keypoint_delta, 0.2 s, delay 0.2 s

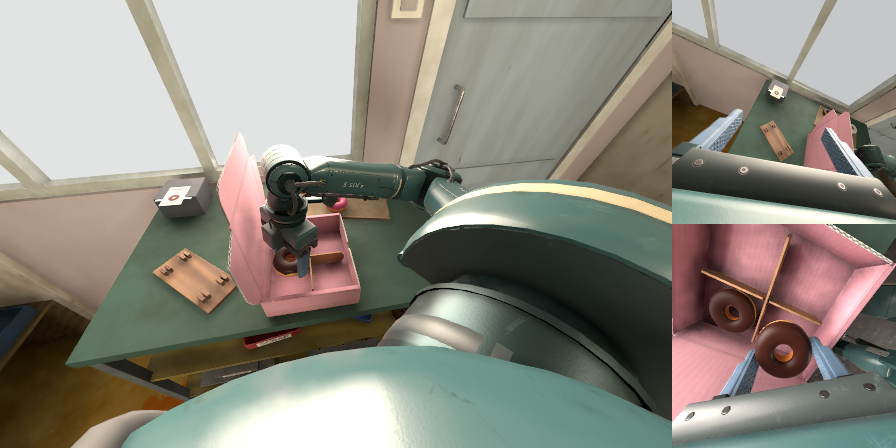R -96 381 289, -10 100 -2, 72 6 -70, 69. L -393 28 129, -16 55 82, 95 -16 29, 110. Base. Head -44 44. Camera 478, 0 69 72, 100 0 0

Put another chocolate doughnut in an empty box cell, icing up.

R494503490502500496497499503 L500500500 B500500500
